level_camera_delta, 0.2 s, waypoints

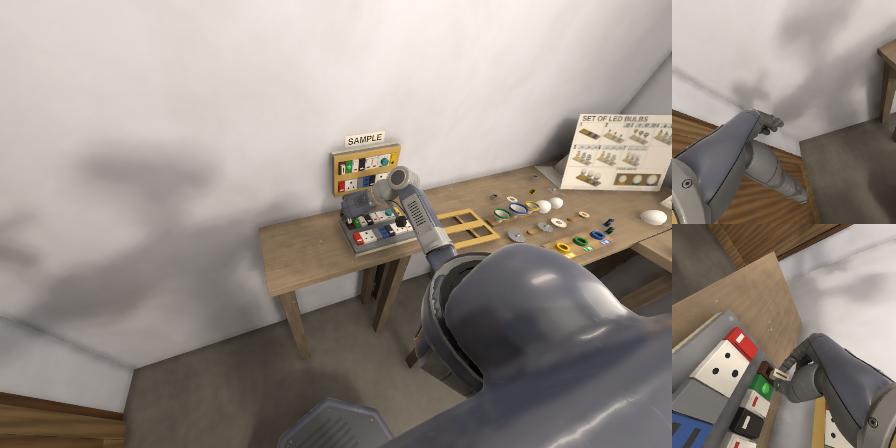R 46 527 560, -16 87 47, -95 -1 -31, 0, tips 15 36 124, 16 57 125, 7 44 67, -10 40 59, -21 40 53. L -467 272 30, 0 100 0, 57 0 -82, 96, tips 15 12 123, 21 -106 124, 4 -106 125, -13 -107 122, -28 -104 102. Base. Head -35 45. Camera 586, 0 70 71, 100 0 0

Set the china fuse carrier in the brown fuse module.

R497490497t502517494i503484494m500500498r500501498l500501499 L499500500500500500500 B500500500
